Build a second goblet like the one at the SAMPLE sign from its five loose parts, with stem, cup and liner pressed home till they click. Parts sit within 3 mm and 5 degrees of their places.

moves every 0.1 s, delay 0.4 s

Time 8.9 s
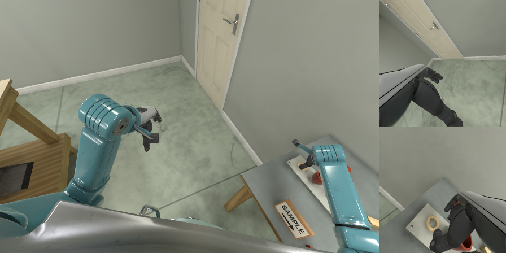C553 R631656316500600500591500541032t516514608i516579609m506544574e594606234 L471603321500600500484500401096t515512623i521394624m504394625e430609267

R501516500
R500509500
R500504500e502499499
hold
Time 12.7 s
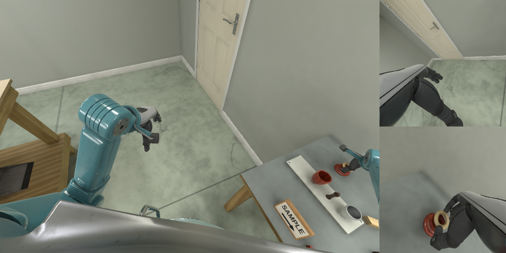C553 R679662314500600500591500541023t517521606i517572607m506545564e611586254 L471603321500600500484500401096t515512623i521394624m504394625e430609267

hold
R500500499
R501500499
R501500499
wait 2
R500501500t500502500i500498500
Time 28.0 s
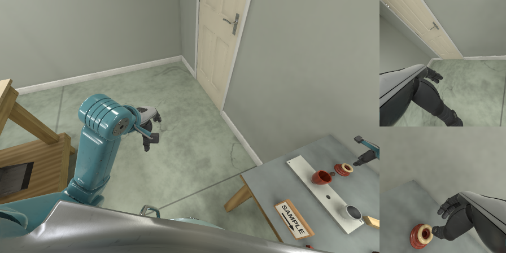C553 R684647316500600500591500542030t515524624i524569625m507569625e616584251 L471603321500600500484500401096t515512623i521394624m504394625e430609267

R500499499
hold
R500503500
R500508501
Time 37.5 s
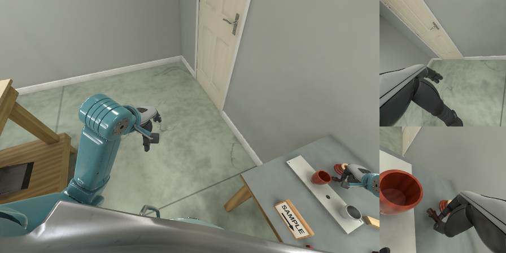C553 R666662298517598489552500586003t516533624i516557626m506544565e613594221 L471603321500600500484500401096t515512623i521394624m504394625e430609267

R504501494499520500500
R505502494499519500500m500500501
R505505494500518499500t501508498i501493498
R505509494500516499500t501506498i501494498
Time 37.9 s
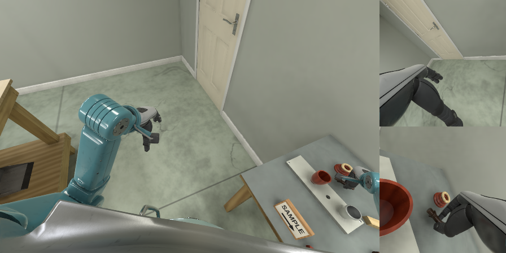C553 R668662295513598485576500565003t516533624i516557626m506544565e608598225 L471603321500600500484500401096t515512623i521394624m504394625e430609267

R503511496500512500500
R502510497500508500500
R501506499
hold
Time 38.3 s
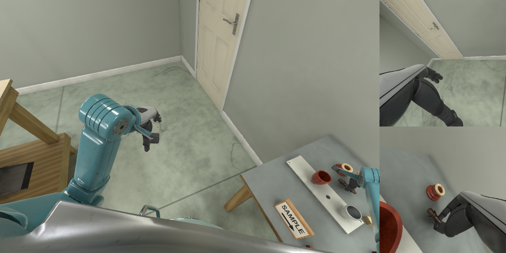C553 R670664293510598482589500546003t516533624i516557626m506544566e605601231 L471603321500600500484500401096t515512623i521394624m504394625e430609267

R500501500499500500500
Ri500495499
Rt500508498i500494498
Rt500506499i500495499m500500499
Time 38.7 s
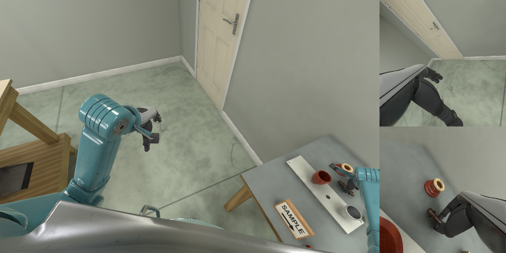C553 R670666292508598481592500539003t516533624i516557625m506544566e604601233 L471603321500600500484500401096t515512623i521394624m504394625e430609267

Rt500502500i500498500m500500499
R500500499t500499500i500501500m500500501
Rt500499500i500502500m500500501
R500500500501500501500t500498499i500502499
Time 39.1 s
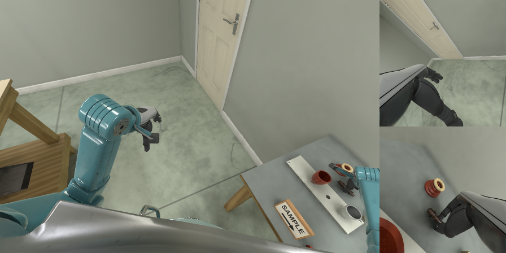C553 R670666292508598481592500539003t515533624i516557626m506544566e604601234 L471603321500600500484500401096t515512623i521394624m504394625e430609267

R501500499507500503500t501498500i500503500
R501499498513501505500t501495500i500508500m500500501
R501499497516501506500t500494500i499510500m500500502
R501500497516500506500t499496500m500500502
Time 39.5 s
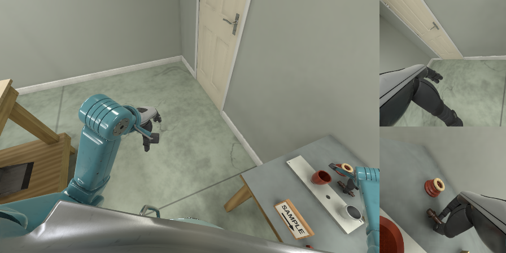C553 R670666292507598482592500539006t515530624i516558625m506545567e604601233 L471603321500600500484500401096t515512623i521394624m504394625e430609267

R502500497516500506500t499499500m500500502
R502499497516500507500m500500502
R501500497516500507500m500500502
R501501497516501507500m500500502
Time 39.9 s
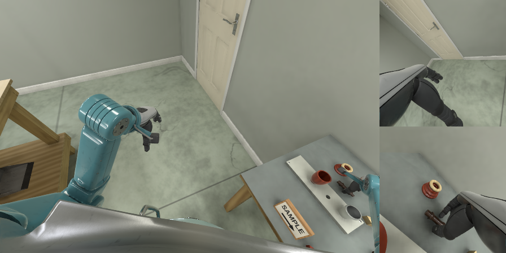C553 R670666292500600502592500538016t516525624i515567625m506544568e604602226 L471603321500600500484500401096t515512623i521394624m504394625e430609267

R501501497516501506500m500500502
R501501497516500506500m500500502
R501501497517500507500m500500502
R501502497517500507500m500500502
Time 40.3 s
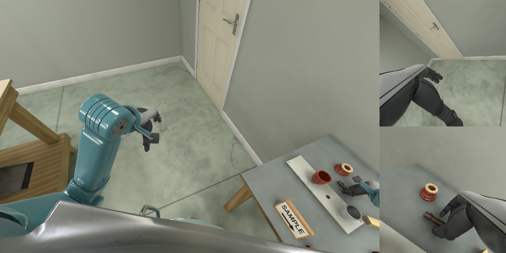C553 R670666292490596525593500538016t515525624i515569625m506544571e604601220 L471603321500600500484500401096t515512623i521394624m504394625e430609267

R501502498516501507500
R501502497516501507500
R502502498516501507500m500500501
R501502499515501506500
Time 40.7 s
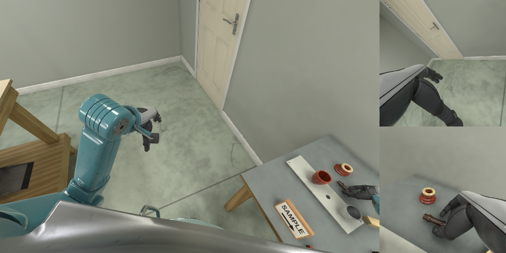C553 R671666292481586547593500538016t515525624i515569625m506544573e606599215 L471603321500600500484500401096t515512623i521394624m504394625e430609267

R499501500510500503500
hold
R500500500
R500500500500500500500
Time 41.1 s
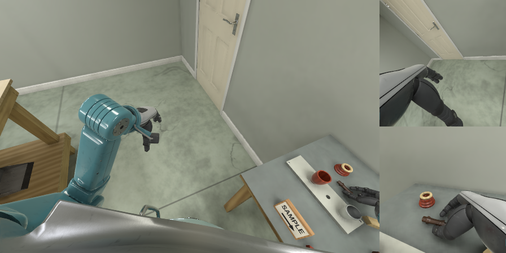C553 R671666291474571566593501536016t515525624i515569625m506544574e606600220 L471603321500600500484500401096t515512623i521394624m504394625e430609267

hold
hold
R498501501500497500500
R497501502500494500500
hold
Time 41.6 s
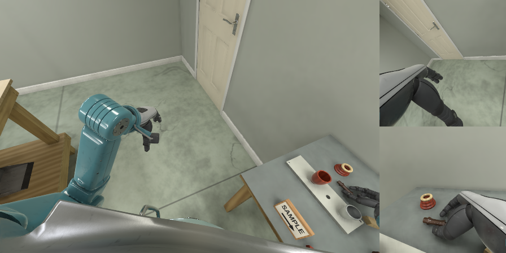C553 R671666291474568568593500536016t515525624i515569625m506544574e605600221 L471603321500600500484500401096t515512623i521394624m504394625e430609267

hold
hold
Rt500502500i500497500
Rt500505500i500495500
Ri500495500
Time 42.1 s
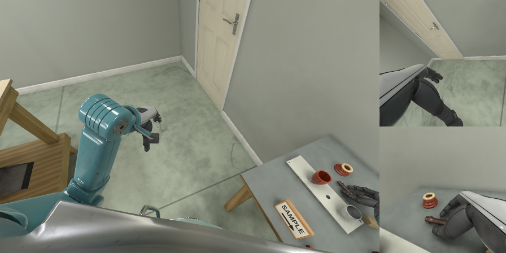C553 R670667292470568567591500541016t515526624i515569625m506544574e607599223 L471603321500600500484500401096t515512623i521394624m504394625e430609267

Rt500504500i500495500
Rt500504500i500495500
Rt500504500i501495500
Rt500504500i501495500
Rt500504500i501495500
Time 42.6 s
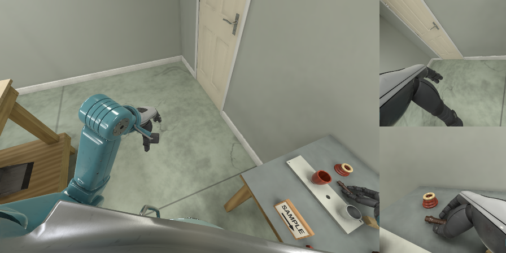C553 R670667292470568567591500541009t515530624i515564625m506544574e607599223 L471603321500600500484500401096t515512623i521394624m504394625e430609267

Rt500502499i500497499
Rt500506498i500493498m500500498
Rt501511496i502490496m500500497
Rt501512496i502489496m500500497
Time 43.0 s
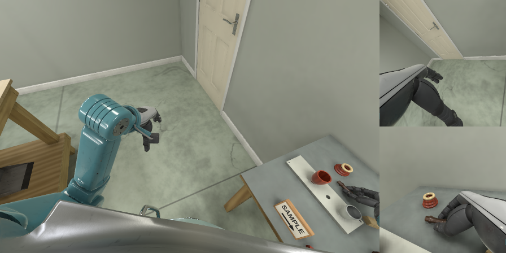C553 R670667292470568567591500541003t515533625i516559626m506544574e607599223 L471603321500600500484500401096t515512623i521394624m504394625e430609267

R500499500t501512496i502488496m500500497
R501489500497499498500m500500497
R501478501494498495500m500500497
R501466504491497493500m500500497
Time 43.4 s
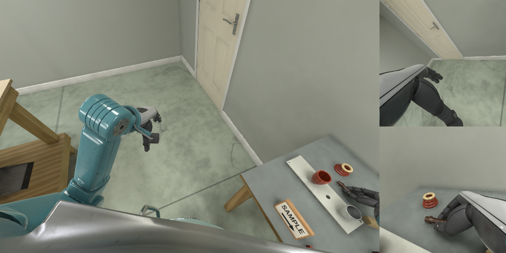C553 R670667292470568567591500541002t515535624i516558625m506544572e607599223 L471603321500600500484500401096t515512623i521394624m504394625e430609267

R500462508489497492500
R500470511488496491500m500500497e521478480
R501482512487496490500
R502490511487496490500m500500497
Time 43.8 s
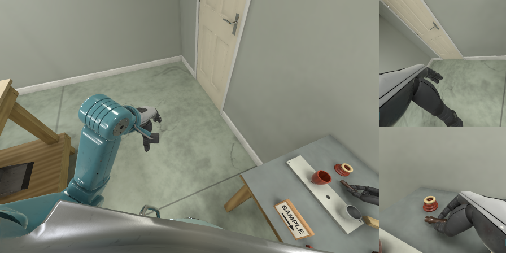C553 R671658292473575560590498544002t515535624i516558626m506544568e608598213 L471603321500600500484500401096t515512623i521394624m504394625e430609267

R502492511487496489500
R502494510486496489500m500501498
R502495510485496489500
R502496510485496489500
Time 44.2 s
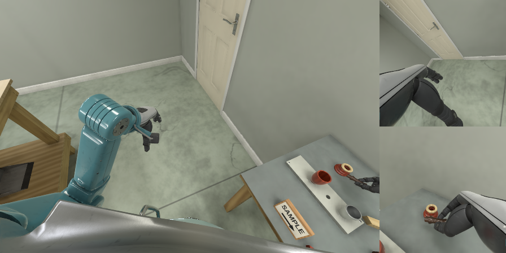C553 R671650296482589543587494550002t515535624i516558626m507544565e615591209 L471603321500600500484500401096t515512623i521394624m504394625e430609267

R502497511486496489500
R502497511486495489500
R502498511486495489500
R502498511486496489500
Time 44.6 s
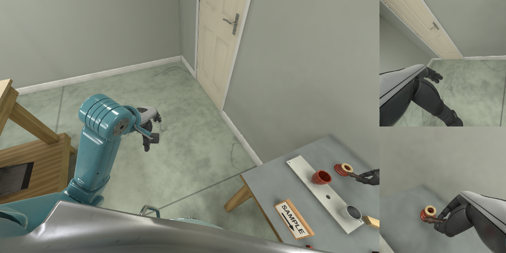C553 R672648299496597522582491556002t515535624i516558626m507545563e616591215 L471603321500600500484500401096t515512623i521394624m504394625e430609267

R502498511486496489500
R501498511485496489500
R501499511485496489500
R501500511486496489500
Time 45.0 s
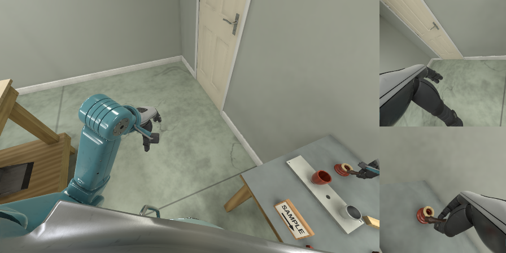C553 R674647303511599502577490564002t515535624i516558626m507546563e617590223 L471603321500600500484500401096t515512623i521394624m504394625e430609267

R501500511486496489500
R502501511486495489500
R502502511486495489500
R502505512486496489500
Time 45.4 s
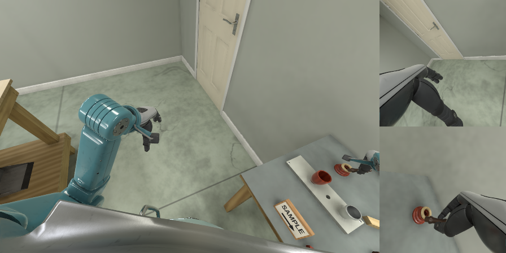C553 R675646307527594482571493570002t515535624i516558626m507546563e617590233 L471603321500600500484500401096t515512623i521394624m504394625e430609267

R502506513487496489500
R502506511489497491500
R501505508492498494500
R501502504496498497500
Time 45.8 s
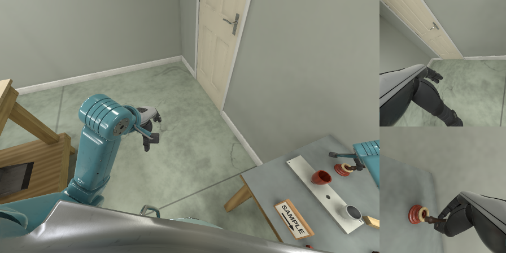C553 R677647311544583465566497575002t515535624i516558626m507546563e614589244 L471603321500600500484500401096t515512623i521394624m504394625e430609267

R500501501499499499500
hold
hold
R501504500503500498500
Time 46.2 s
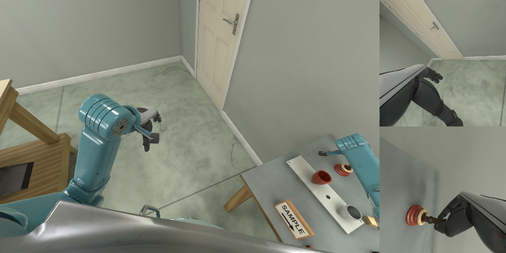C553 R678649315553574457563500578002t515535624i516558626m507546563e610588253 L471603321500600500484500401096t515512623i521394624m504394625e430609267

R502508500505500497500
R501511500
R500511500
R499510500
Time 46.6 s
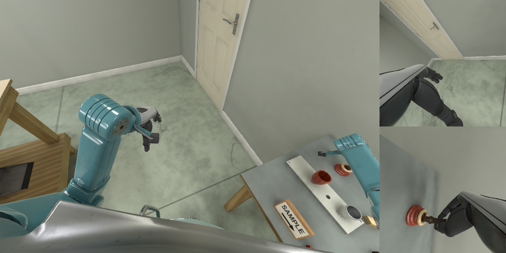C553 R678649315554573459562498578002t515535624i516558626m507546563e610589252 L471603321500600500484500401096t515512623i521394624m504394625e430609267

R500508500
R500505500
R500502500t502511497
hold
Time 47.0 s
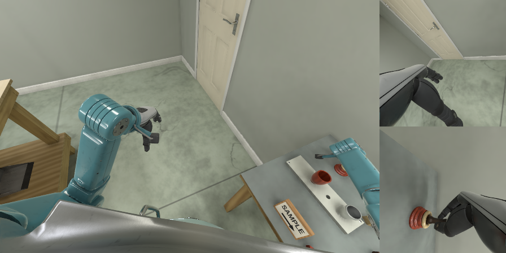C553 R678654315555574461562495578002t515535624i516558626m507546563e608590254 L471603321500600500484500401096t515512623i521394624m504394625e430609267

hold
R500501500t501509498i501491497
Rt500503499i500497499
R500501500t500499500i500501500
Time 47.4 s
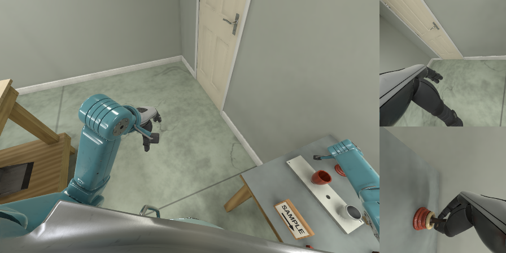C553 R678655315555574461562495578002t516534624i516558626m507546563e608589255 L471603321500600500484500401096t515512623i521394624m504394625e430609267

Ri500501500
Rt500498500i500502500
R500499500t500498500i500502500
R497493502t500494500i499507500m500500502
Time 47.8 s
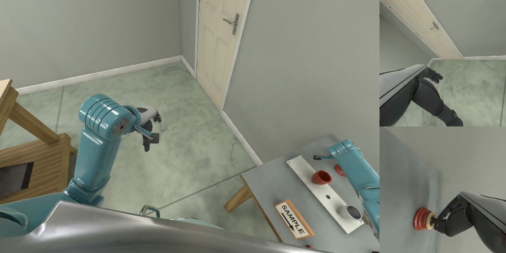C553 R678655315555574461562495578005t515533624i516559626m507546563e608589255 L471603321500600500484500401096t515512623i521394624m504394625e430609267

R494487504t500492500i499509500
R493485505t500494500m500499504
R494486505m500498508
R497490503502502502500
R500493500505504504500
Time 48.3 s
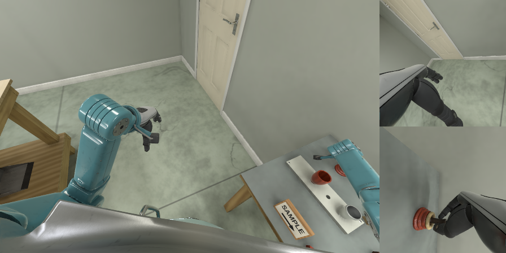C553 R677653315555574461562495578011t515529624i515564626m507545564e608590253 L471603321500600500484500401096t515512623i521394624m504394625e430609267

R502494499507506506500m500500502
R502493499509507508500m500500502
R502491499511508510500
R503491498511508510500
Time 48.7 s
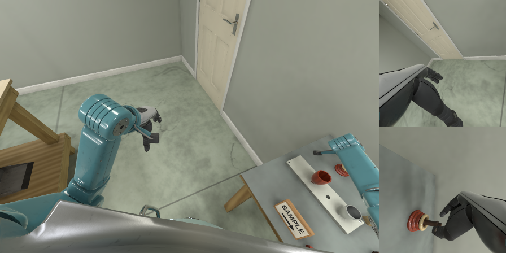C553 R675648317553576461564495577017t515525624i515569626m507543572e610590252 L471603321500600500484500401096t515512623i521394624m504394625e430609267

R504491498511509510500
R505492498511509510500
R505492497512509510500
R505492496512509510500
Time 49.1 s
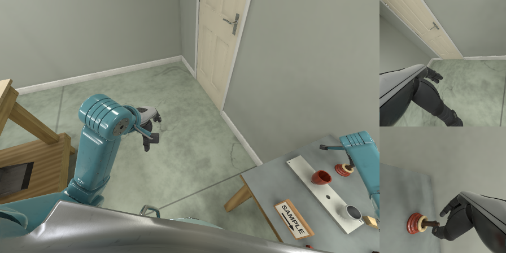C553 R676645317539586468572493569017t515524624i515569626m507543574e612589249 L471603321500600500484500401096t515512623i521394624m504394625e430609267

R506493496511508510500
R506494496511508510500
R506497495511508509500
R506499494510508508500
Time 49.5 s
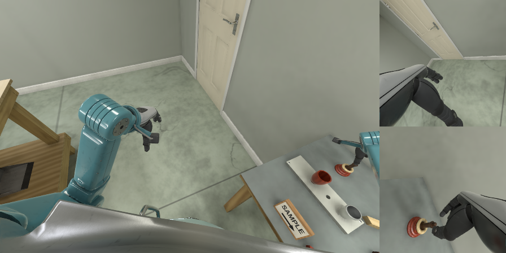C553 R677642316522595480582494557017t515524624i515569626m507543574e614588247 L471603321500600500484500401096t515512623i521394624m504394625e430609267

R505500495507506507500
R503501497505504505500
hold
R500501499
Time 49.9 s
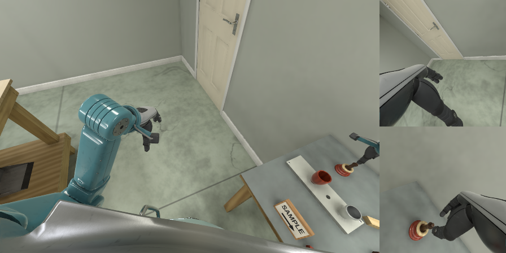C553 R679641315506600494589497546017t515524624i515569626m507543574e615588244 L471603321500600500484500401096t515512623i521394624m504394625e430609267

hold
hold
R506500503
R512501506
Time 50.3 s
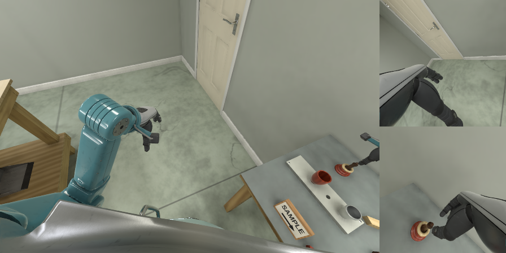C553 R680641314500600500591500542017t515524624i515569626m507543574e616588243 L471603321500600500484500401096t515512623i521394624m504394625e430609267

R512505507
R508511505
R504514502
R501513501
R500513500
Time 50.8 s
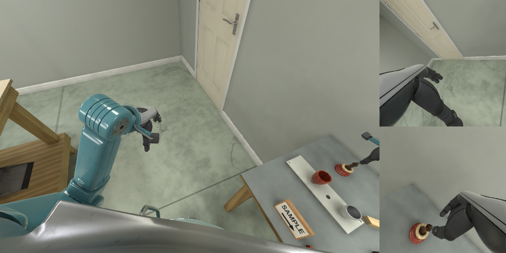C553 R683641315500600500591500542017t515524624i515569626m507543574e616585248 L471603321500600500484500401096t515512623i521394624m504394625e430609267

R499516499
R499516499
R499514498
R499505498
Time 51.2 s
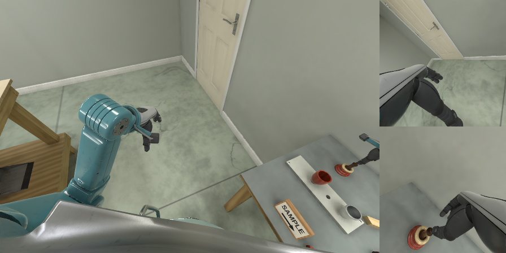C552 R685646317500600501591499542017t515525624i515569626m507543574e616583252 L471603321500600500484500401096t515512623i521394624m504394625e431609267

R498497498
R499495499
hold
R500498500
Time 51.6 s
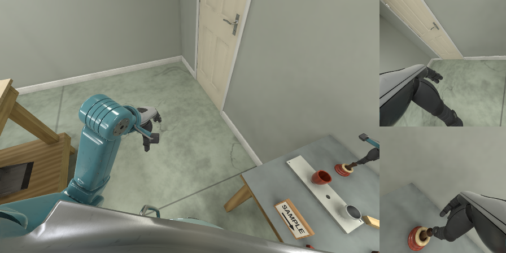C552 R685646317500600500591500542018t514524624i515569626m507543574e616583253 L472603321500600500484500401096t515512623i521394624m504394625e431609267

hold
hold
Rt500496501i501505501m499500504
Rt500485502i500517502m498505523
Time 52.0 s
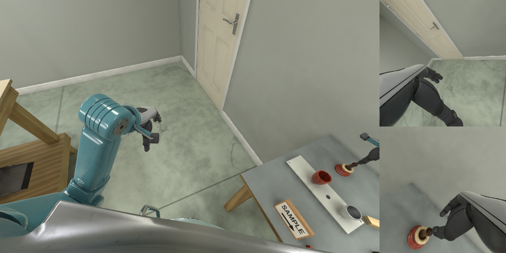C553 R684644316500600500591500542017t515524624i515569626m507543574e616584251 L471603321500600500484500401096t515512623i521394624m504394625e430609267

Rt500473501i506528501m497525543
Rt501472498i505526498m500550544
Rt500478496i503518496m501557526
Rt500488497i504509497m501534507
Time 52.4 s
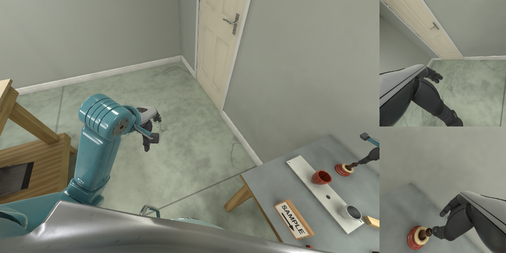C553 R684644316500600500591500542021t515522625i515573626m506543577e616584251 L471603321500600500484500401096t515512623i521394624m504394625e430609267

Rm501518500
hold
hold
hold
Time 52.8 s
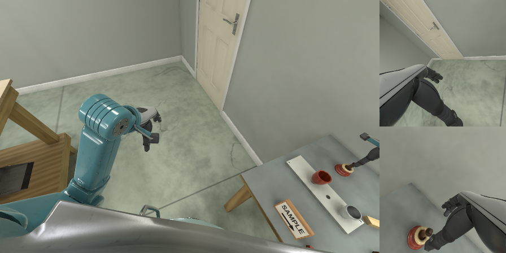C553 R684644316500600500591500542092t515491624i520601626m505595626e616584251 L471603321500600500484500401096t515512623i521394624m504394625e430609267

hold
hold
hold
hold
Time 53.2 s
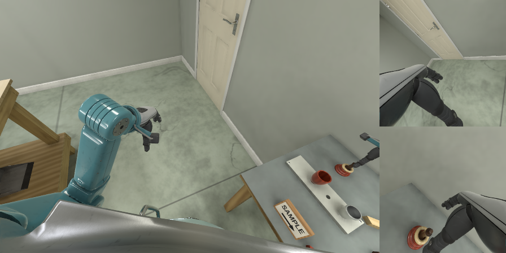C553 R684644316500600500591500542096t515488623i523601626m506606626e616584251 L471603321500600500484500401096t515512623i521394624m504394625e430609267

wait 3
R491497497t500509502i501499500m501496500
R480495493t500515502i501493500m501490500e500514474
R468492488t500515501i501492499m500488500
R459491485t500511500m500489500
R453491483500501501500t500502500i500493499m500490500
R451493483t500503500i500495500m500495500
R451495483t500501500i500499500m500501500
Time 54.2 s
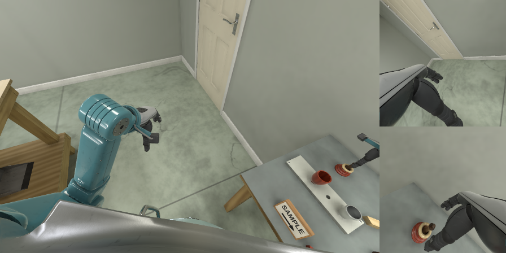C553 R677642313501600500591499542079t515501625i524593626m507597625e615589241 L471603321500600500484500401096t515512623i521394624m504394625e430609267

R451499483t500508500i500498501m500499500
R454507485t500500499i500499500m500497500
R459514488t500502500i500498500m500498500
R471517493t500510499i499493499m500494499
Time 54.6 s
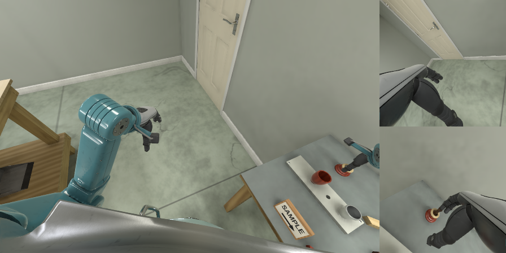C553 R656639306501600500591499541068t515506625i524588625m507589625e611596226 L471603321500600500484500401096t515512623i521394624m504394625e430609267

R484516497t500499500i500500499m500499500
R493511499i500501500
Rt500494500
hold
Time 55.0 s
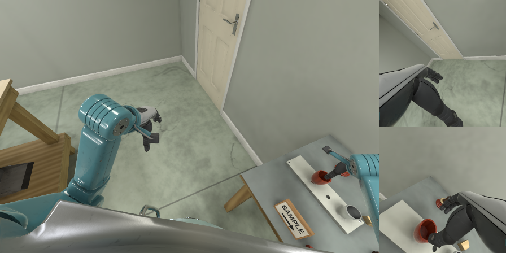C553 R639644301500600500591500541056t515513624i523583625m506585625e603602219 L471603321500600500484500401096t515512623i521394624m504394625e430609267

hold
R501505500
R501511499
R501513499
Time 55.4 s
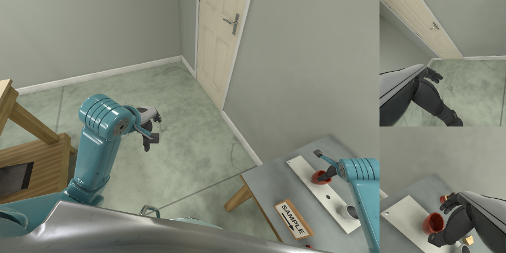C553 R638646301500600500591500541064t515508624i524586625m507586625e602603218 L471603321500600500484500401096t515512623i521394624m504394625e430609267

R501510500
R500505500
hold
hold
hold
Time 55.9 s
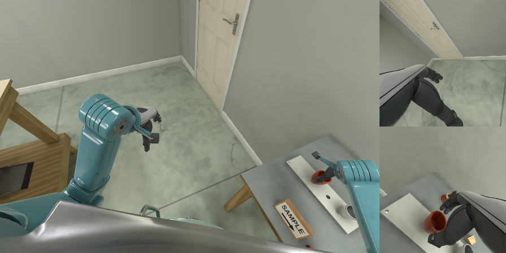C553 R638651300500600500591500541064t515508624i524586625m507586625e601603218 L471603321500600500484500401096t515512623i521394624m504394625e430609267

Rt500506500i500495500m500495500
hold
Ri500495500m500495500
Rt500504500i500495500m500495500
Rt500504500i500495500m500495500
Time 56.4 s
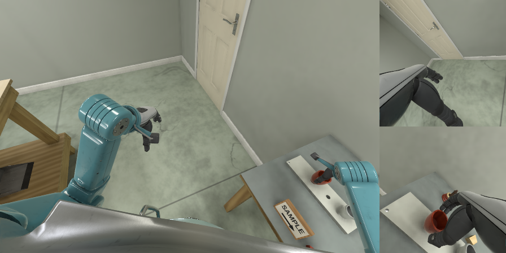C553 R638651301500600500591500541062t515509624i524585625m507585626e601603218 L471603321500600500484500401096t515512623i521394624m504394625e430609267

Rt500504500i500495500m500495500
Rt500499500i500500499m500495500
Rt500503500i500499500m500498500
R500501500t501510499i500496500m500497499
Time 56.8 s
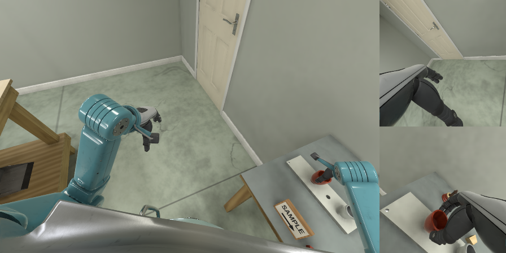C553 R638651301500600500591500541049t515514624i524578626m506578626e601603218 L471603321500600500484500401096t515512623i521394624m504394625e430609267

Rt501517498i499493500m500495498
R501495500i499492499m500493498
R502485501t501517498i499491499m500491498
R509473503t501516497i499490498
R519464504e519488506
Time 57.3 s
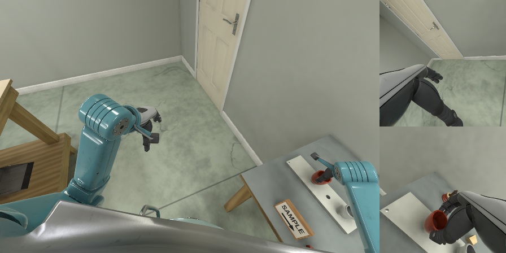C553 R638651301500600500591500541046t515516624i524577626m506576625e601603218 L471603321500600500484500401096t515512623i521394624m504394625e430609267

R530463507t501517497e524484511
R540469510
R546477513
R549484515
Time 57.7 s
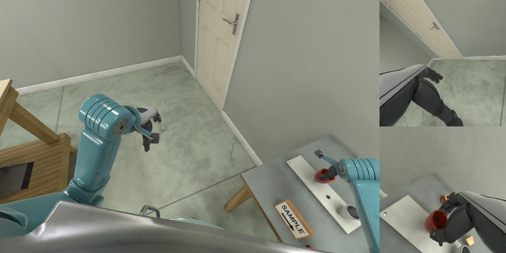C553 R642641302500600500591500541045t515516624i524576625m507575625e605601219 L471603321500600500484500401096t515512623i521394624m504394625e430609267

R548492516
R547500517
R540504515
R528506512
